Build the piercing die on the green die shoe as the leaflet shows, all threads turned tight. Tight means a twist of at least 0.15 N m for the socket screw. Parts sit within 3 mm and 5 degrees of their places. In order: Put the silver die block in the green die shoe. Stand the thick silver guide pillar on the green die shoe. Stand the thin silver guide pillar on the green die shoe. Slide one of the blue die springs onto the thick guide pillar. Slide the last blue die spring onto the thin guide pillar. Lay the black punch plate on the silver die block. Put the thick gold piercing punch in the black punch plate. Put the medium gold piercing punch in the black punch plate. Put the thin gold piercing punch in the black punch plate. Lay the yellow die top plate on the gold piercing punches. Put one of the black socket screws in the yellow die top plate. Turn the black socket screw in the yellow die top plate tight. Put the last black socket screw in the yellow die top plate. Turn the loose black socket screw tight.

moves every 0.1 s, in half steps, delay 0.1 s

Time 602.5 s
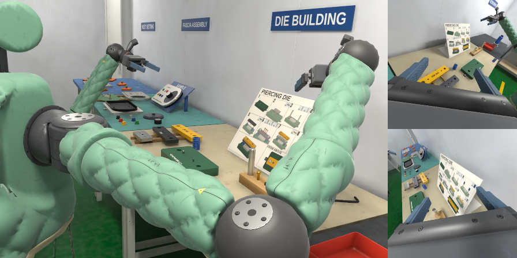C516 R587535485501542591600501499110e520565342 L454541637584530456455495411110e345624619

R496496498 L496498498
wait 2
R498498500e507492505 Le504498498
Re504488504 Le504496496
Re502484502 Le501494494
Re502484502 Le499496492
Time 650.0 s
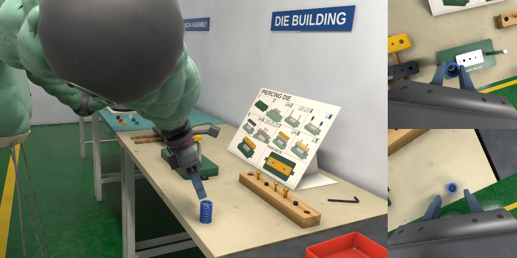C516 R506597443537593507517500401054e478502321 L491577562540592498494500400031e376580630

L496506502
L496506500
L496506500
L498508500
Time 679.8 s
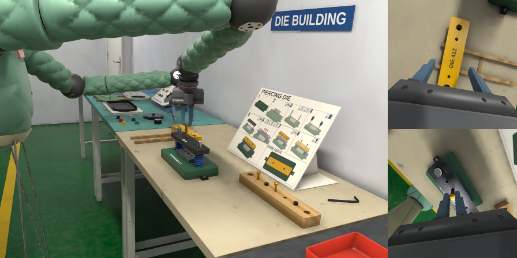C516 R496580548499600508600500503014e522483427 L493600638518591463410500457080e357562648

R498508498
R498508498
R500510496
R500510496
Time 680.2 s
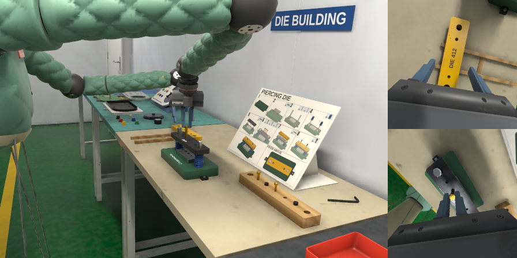C516 R496583548499600508600500503014e522484427 L493600638518591463410500457080e357562648

R500508496
R498508498e500506518
R498508498e500506518
R498508498e501512512
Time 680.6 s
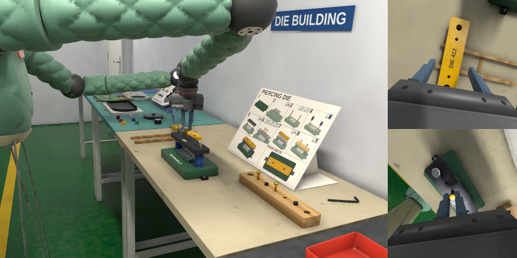C516 R496586548499600508600500503014e522485428 L493600638518591463410500457080e357563648

R500508496
R500508496
R500508496
R498510498
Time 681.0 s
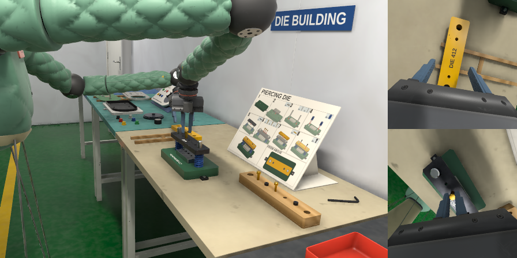C516 R496588548499600508600501503014e522486428 L493600638518591463410500457080e357562648

R498510498
R498510498
R500508496
R500508496
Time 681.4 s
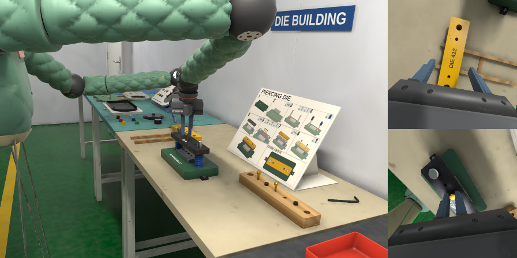C516 R496590548499600508600500503014e522487429 L493600638518591463410500457080e357562648

R498508496
R498508498
hold
hold
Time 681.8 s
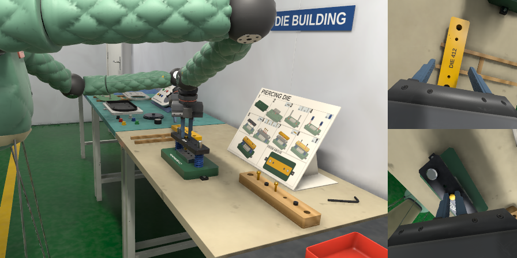C516 R496592548499600508600500503014e523489429 L493600638518591463410500457080e357562648

R498500496500500500516
hold
hold
R500498498
hold
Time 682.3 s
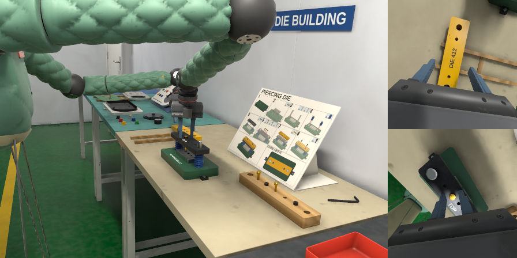C516 R496593548499600508600500503030e523489429 L493600638518591463410500457080e357563648

R500482496
R499464492
R516458478500504500500
R538464456500510500500
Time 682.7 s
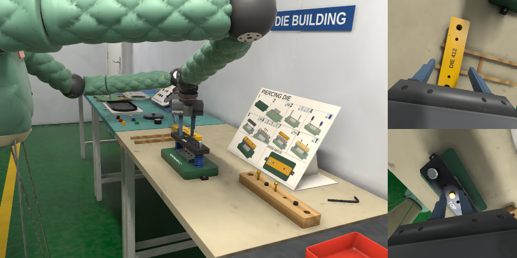C516 R496589548499600508600500503030e522487428 L493600638518591463410500457080e357562648

R562476436500514500500e498490438
R575488424500514500500
R585498419500516498500
R584502417500516498500
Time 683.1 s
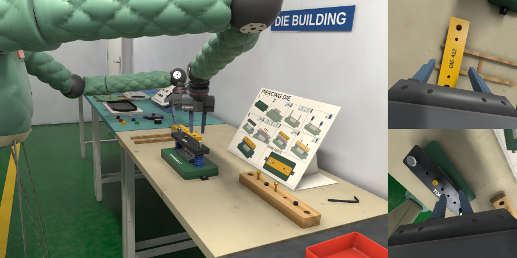C516 R510585534500600508600500493030e522485409 L493600638518591463410500457080e357563648

R583504420500516500500e492510435
R583504420500516500500
R585502419500516500500
R583502420500516500500
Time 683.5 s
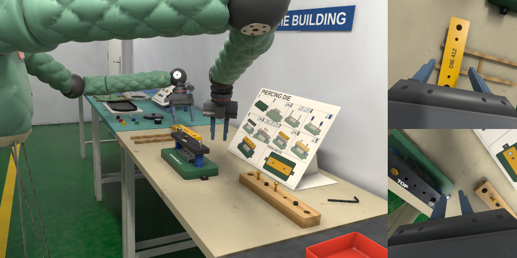C516 R528586518501600508598500482030e519486393 L493600638518591463410500457080e357563648

R583504420500516498500e489516451
R582508418500516498500e490514457
R571512429502514500500e491512467
R562518440502514500500
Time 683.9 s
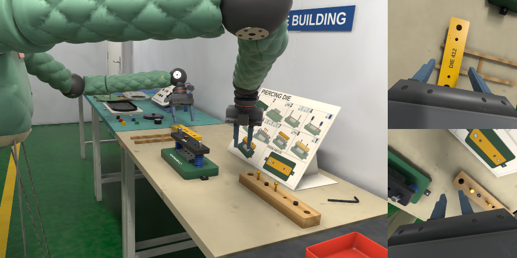C516 R545587502503600508596500471030e516487380 L493600638518591463410500457080e357562647

R542520462
R524520480498504498500
R509516491
hold
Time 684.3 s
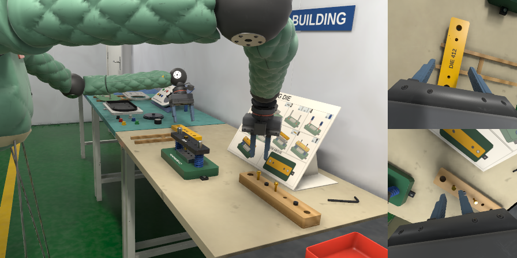C516 R554592495503600508594500466030e515490378 L493600638518591463410500457080e357563648

hold
hold
hold
hold
